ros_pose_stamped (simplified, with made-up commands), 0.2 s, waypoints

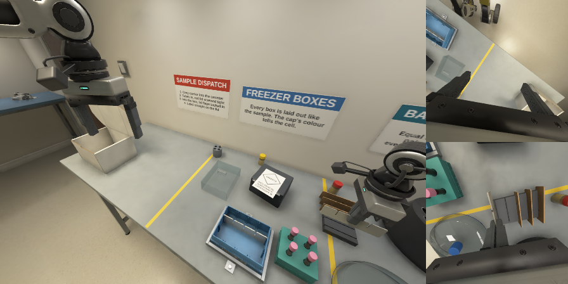R 385 -344 92, 1 0 -100, 91 -41 1, 1. L 402 287 311, 0 0 -100, 0 100 0, 110. Base. Camera 128 11 480, 83 10 -55, 12 -99 0
right_pose: {position: {x: 0.3848, y: -0.3437, z: 0.0924}, orientation: {x: 0.839, y: 0.543, z: 0.004, w: 0.001}}
right_gripper: {position: 0.0011}
left_pose: {position: {x: 0.4016, y: 0.2866, z: 0.3115}, orientation: {x: 0.000, y: 1.000, z: -0.001, w: 0.001}}
left_gripper: {position: 0.1100}
base: {forward: 0.0000, left: 0.0000, turn_left: 0.000}

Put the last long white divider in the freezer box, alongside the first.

right_pose: {position: {x: 0.3798, y: -0.3192, z: 0.1294}, orientation: {x: 0.840, y: 0.543, z: 0.002, w: 0.001}}
right_gripper: {position: 0.0001}
left_pose: {position: {x: 0.4016, y: 0.2866, z: 0.3117}, orientation: {x: 0.000, y: 1.000, z: -0.001, w: 0.001}}
